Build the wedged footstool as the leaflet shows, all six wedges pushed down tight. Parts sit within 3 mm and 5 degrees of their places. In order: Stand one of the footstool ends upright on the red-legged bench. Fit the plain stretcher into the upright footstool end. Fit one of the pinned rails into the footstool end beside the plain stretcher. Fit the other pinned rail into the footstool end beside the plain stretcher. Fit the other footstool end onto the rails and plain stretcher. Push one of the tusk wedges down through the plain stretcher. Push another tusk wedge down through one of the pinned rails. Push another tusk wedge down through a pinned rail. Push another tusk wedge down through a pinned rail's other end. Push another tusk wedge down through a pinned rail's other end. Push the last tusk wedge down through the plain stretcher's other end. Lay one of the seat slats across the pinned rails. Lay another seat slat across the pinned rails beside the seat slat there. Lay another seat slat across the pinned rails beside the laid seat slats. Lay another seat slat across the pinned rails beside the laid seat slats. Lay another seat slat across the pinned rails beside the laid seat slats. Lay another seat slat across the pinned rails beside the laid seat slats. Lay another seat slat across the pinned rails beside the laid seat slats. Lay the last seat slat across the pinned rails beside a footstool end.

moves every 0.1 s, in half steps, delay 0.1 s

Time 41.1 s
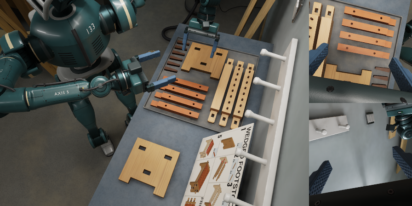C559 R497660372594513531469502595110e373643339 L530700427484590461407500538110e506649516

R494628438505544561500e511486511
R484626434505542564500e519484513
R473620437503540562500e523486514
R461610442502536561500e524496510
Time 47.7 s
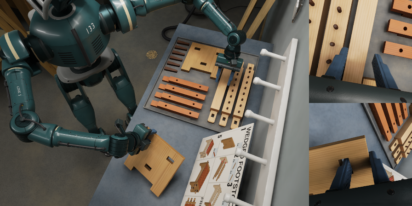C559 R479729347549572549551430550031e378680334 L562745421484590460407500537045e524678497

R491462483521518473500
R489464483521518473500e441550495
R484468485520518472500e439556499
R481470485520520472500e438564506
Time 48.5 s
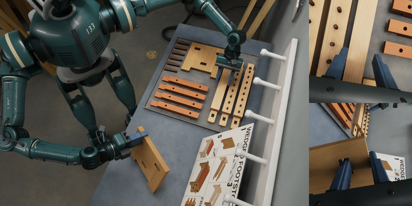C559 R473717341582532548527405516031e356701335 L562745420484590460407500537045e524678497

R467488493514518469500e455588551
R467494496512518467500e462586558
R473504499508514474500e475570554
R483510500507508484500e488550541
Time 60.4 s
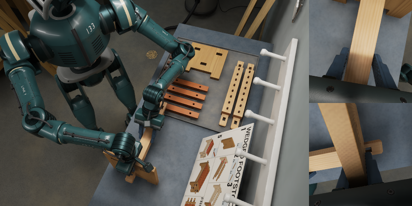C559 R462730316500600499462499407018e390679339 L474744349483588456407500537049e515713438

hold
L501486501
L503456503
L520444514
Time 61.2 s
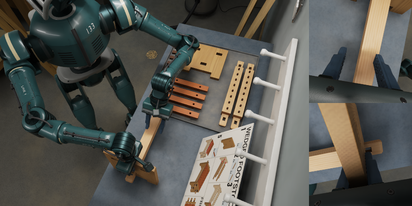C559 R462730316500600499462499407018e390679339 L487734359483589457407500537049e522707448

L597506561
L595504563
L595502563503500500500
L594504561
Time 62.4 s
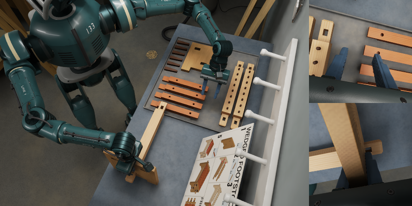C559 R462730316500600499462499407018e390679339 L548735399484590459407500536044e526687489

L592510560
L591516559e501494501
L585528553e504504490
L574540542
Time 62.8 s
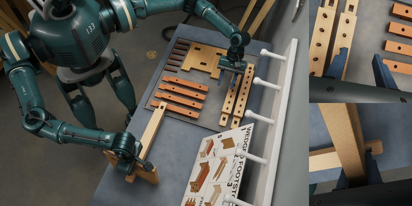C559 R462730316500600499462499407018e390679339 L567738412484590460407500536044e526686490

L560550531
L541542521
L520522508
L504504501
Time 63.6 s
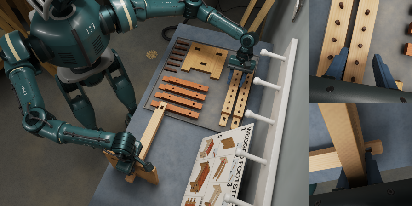C559 R462730316500600499462499407018e390679339 L576747417485590460407500536044e526690486

L501532496
L500524497
L500514500
hold
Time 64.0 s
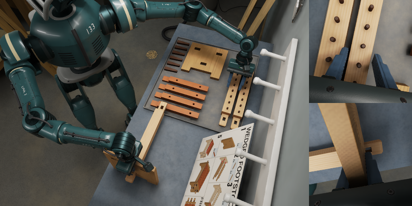C559 R462730316500600499462499407018e391679340 L576751417485591461407500536044e526693484

hold
L500502500
L499498501
L499496501
L497498500
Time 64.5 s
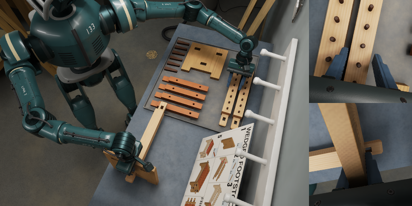C559 R462730316500600499462499407018e390679339 L576751417485591461407500536044e526692484

L499504499
L500510500
L500510500
hold
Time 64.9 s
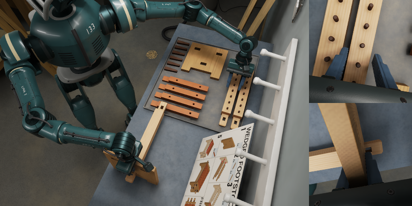C559 R462730316500600499462499407018e390679339 L576752417485591461407500536044e526693484

hold
hold
L500514500
L499526499500500500460
L499522499500500500460
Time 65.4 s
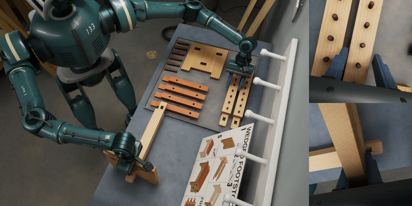C559 R462730316500600499462499407018e390679339 L576754417485591461407500536044e526693484

L500512500500500500460
hold
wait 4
L499482501
L494452500
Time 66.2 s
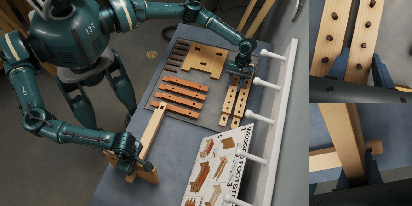C559 R462730316500600499462499407018e390679339 L575754417485591461407500536039e526693484

L477424497499502501500
L456420496
L432430495497500500500
L412436492497500500500
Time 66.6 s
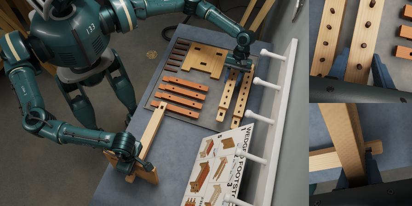C559 R462730316500600499462499407018e390679339 L569741416484590460407500537039e526687489

L401442490
L402446485
L399454480
L396462471499502501500
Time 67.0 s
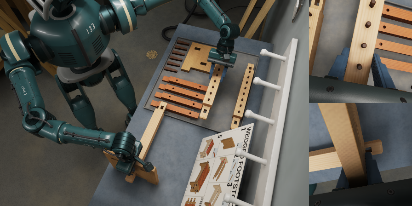C559 R462730316500600499462499407018e390679339 L546728413484590459407500537039e522670501

L398472464
L401480459
L399486454
L399490451
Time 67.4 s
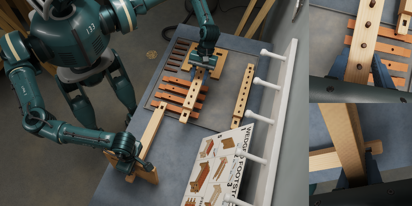C559 R462730316500600499462499407018e390679339 L524724404483590459407500537039e522672500

L401492450
L402494451497500500500e516570446
L401494450e515570431
L401492450
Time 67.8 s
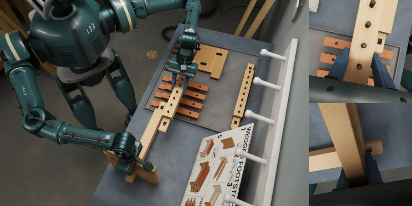C559 R462730316500600499462499407018e390679339 L503723394483589458407500537039e526687489

L401492447497502503500
L406494447
L419494443
L436494440
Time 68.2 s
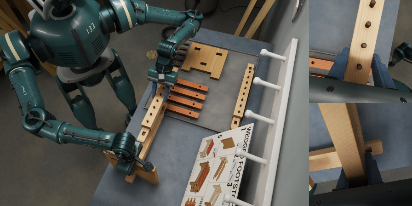C559 R462730316500600499462499407018e390679339 L484722382482589458408500538039e526701466

L451496438
L464496442
L480496463
hold
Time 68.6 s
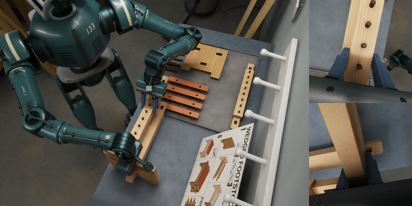C559 R462730316500600499462499407018e390679339 L476722371482589458408499538039e523705450

hold
hold
L477494509
L458490515500498500500
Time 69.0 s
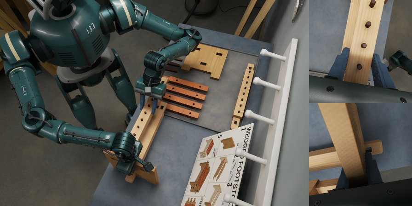C559 R462730316500600499462499407018e390679339 L475722371482589458408499538039e523705450

L456488510
L467490499503500500500
L479494487
L487498482
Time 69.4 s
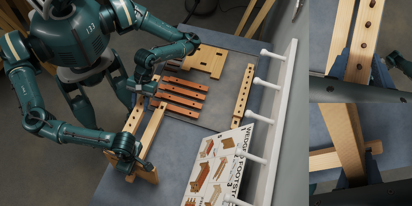C559 R462730316500600499462499407018e390679339 L467720372482589459407499538039e521706443

L494500486
hold
hold
hold
L491498477
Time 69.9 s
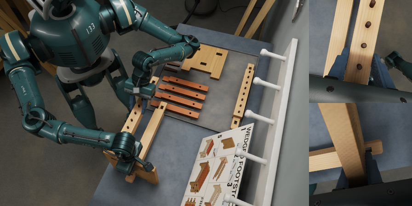C559 R462730316500600499462499407018e390679339 L466720370482589459408499538039e520706441

L483496458
L480496452500498500500
L483496458
L486498466
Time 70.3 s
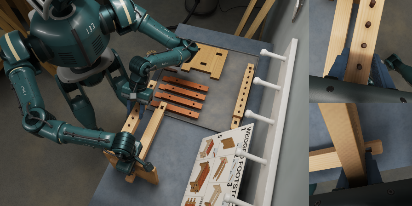C559 R462730316500600499462499407018e390679339 L463720362483590459407499538039e516706432

L490498473
L494502486496500501500
L499504496494500503500
L500504500494500503500
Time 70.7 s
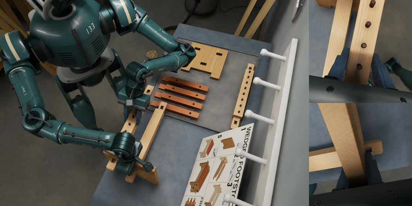C559 R462730316500600499462500407018e390679339 L461721358482589458407499537039e515706430

hold
hold
hold
hold
L501500499499500501510
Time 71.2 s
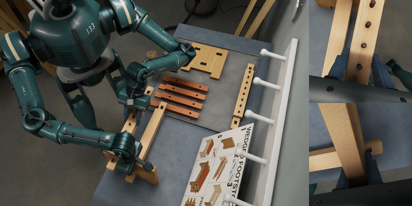C559 R462730316500600499462499407018e390679339 L461721358482588457407499537039e515707431

hold
L500502500500500500500
hold
L500496500
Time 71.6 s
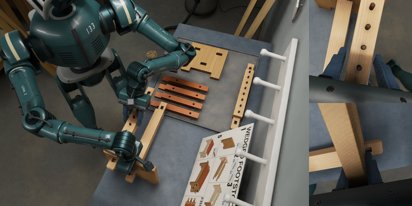C559 R462730317500600498462498407018e390679339 L461721358481588456407499537049e515707431

L501472501
L507450504
L534456514
L565478525
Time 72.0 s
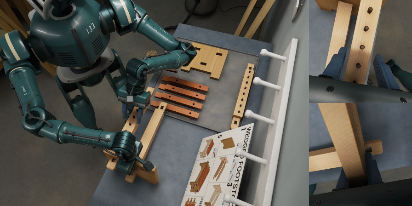C559 R462730317500600498462499407018e391679340 L462714358481588456407499537049e517703431

L587504535503500500500
L597518539503500500495
L599522539
L599522539501500499500
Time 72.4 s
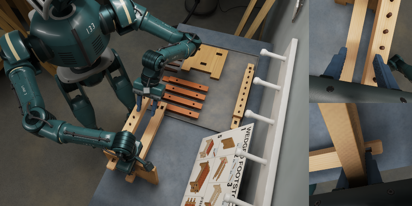C559 R462730317500600498462498407018e390679339 L481714366481588457407499537044e524702448

L601522540
L601524540
L599524539501500499500
L599524539
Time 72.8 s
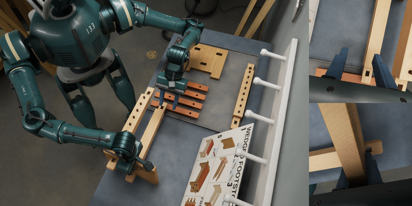C559 R462730317500600498462499407018e390679339 L499718374482589457407499537044e526700463

L599522539
L601522540
L599522541503500500500
L599524541
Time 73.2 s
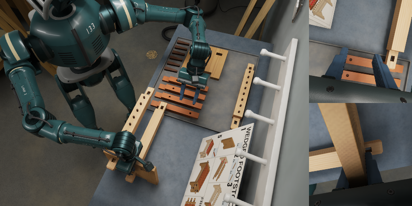C559 R462730317500600498462498407018e390679339 L523723384483589458407499537044e527694479

L599524539
L599524539
L599522539501500499500
L599522539
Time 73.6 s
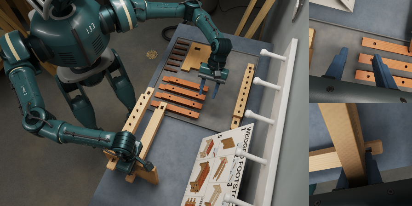C559 R462730317500600498462498407018e390679339 L544728393483589459407499537044e526692484

L598524537
L598524537
L598526537
L595530537503500497500
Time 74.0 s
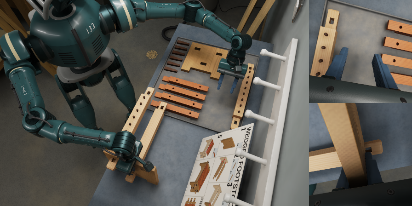C559 R462730317500600498462498407018e390679339 L562732401483590459407499537044e527693482

L587538535
L578544529
L565550525
L550548521
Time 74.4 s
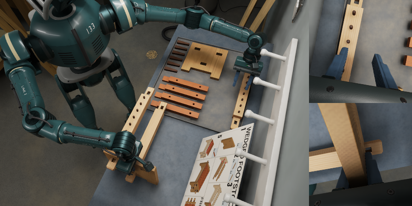C559 R462730317500600498462498407018e390679339 L583740410484590460407500537044e528695469

L528532511
hold
hold
hold
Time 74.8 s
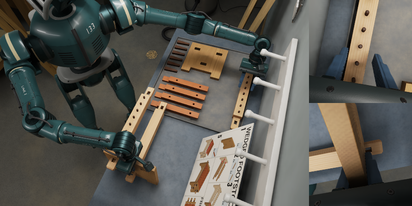C559 R462730317500600498462499407018e390679339 L588745413484590460407500537044e528695465

L503516497501498501500
L501532496
L500534494
L501526499
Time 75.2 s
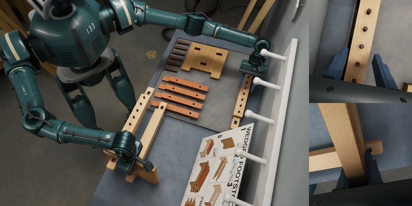C559 R462730317500600498462498407018e390679339 L588749412484591461407500536044e528696462

L501514499
hold
hold
hold
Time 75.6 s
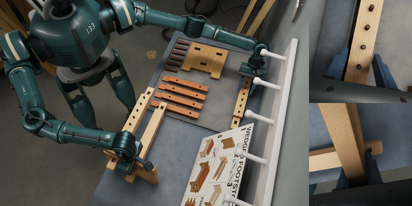C559 R462730317500600498462499407018e390679339 L588752412484591461407500536044e527696461

L500514500
L500528500500500500460
L499524499500500500460
L500508497500500500460
